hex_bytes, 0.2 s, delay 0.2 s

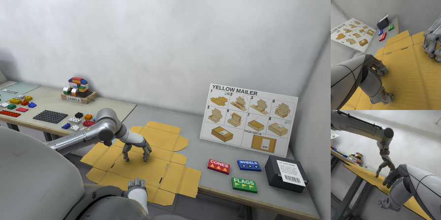R -87 631 449, -16 71 68, 3 -69 72, 40, tips 14 23 134, 25 79 135, 6 79 136, -11 79 131. L -93 619 620, 0 100 0, -98 0 -19, 59, tips 12 -12 134, 25 -88 135, 6 -88 135, -11 -89 131. Base. Camera 1437, 3 50 86, 100 -6 0

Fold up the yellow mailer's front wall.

8138D77588377FE8059D58008008008008008008008008008008008008008008008008008006D2800800800800800800800800800800800800800800800
